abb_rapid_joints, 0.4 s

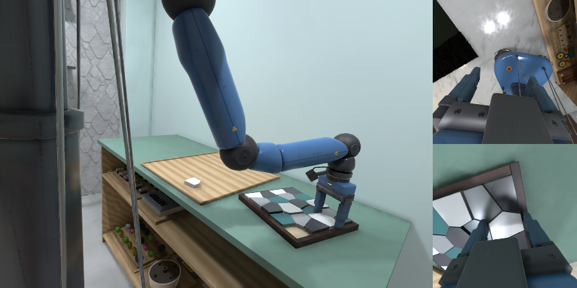R joints 81 19 83 0 -102 -8, 154 -684 798, 0 0 -100, -96 -29 0, 71. L joints 2 -17 127 0 -111 -2, 321 225 817, 0 0 -100, 0 -100 0, 94. Torso joints 657. Base. Camera -441 -262 1133, 97 -8 -23, -6 -99 11
T_ROB_R: MoveAbsJ [81.0,19.3,82.9,-0.1,-101.9,-8.1], vmax, fine, tool0;
T_ROB_R: g_MoveTo 71.2;
T_ROB_L: MoveAbsJ [2.3,-16.7,127.4,0.0,-110.7,-2.3], vmax, fine, tool0;
T_ROB_L: g_MoveTo 94.0;
Set_torso [656.9];
Set_base [0.0,0.0,0.0];

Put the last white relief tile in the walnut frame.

T_ROB_R: MoveAbsJ [80.8,19.3,84.5,-0.1,-103.5,-8.0], vmax, fine, tool0;
Set_base [-0.1,-0.1,0.0];
